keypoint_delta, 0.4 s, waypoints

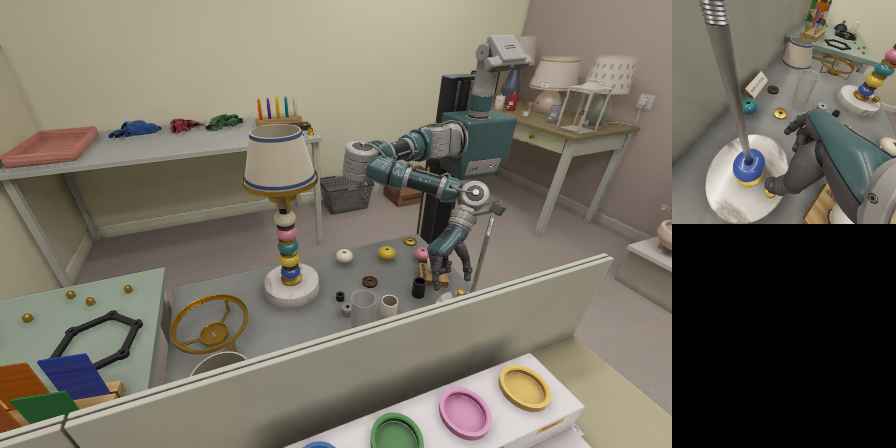R 283 552 630, 16 90 -41, -94 1 -34, 51, tips 15 2 124, 15 91 126, 6 44 75, -10 41 65, -21 39 59. Base. Camera 659, -1 52 86, 100 1 0

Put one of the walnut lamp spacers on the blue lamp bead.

R408467456486501499510501508t500510488i500491489m500500500r500500500l500500500 B500500500
